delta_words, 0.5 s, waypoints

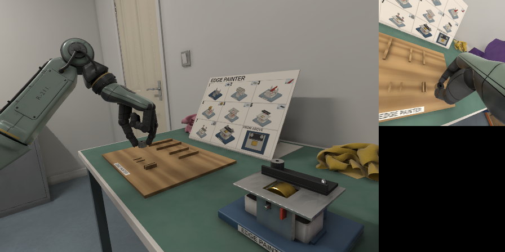R -144 148 572, 1 100 -1, 100 -1 8, 7, tips 20 38 148, 21 75 149, 9 53 76, -13 51 67. Camera 251, -1 20 98, 100 7 0

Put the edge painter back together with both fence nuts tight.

R right 158 up 48 near 97 cw 28 tipright 1 close 7t501509497i501491497m500500500r500500500
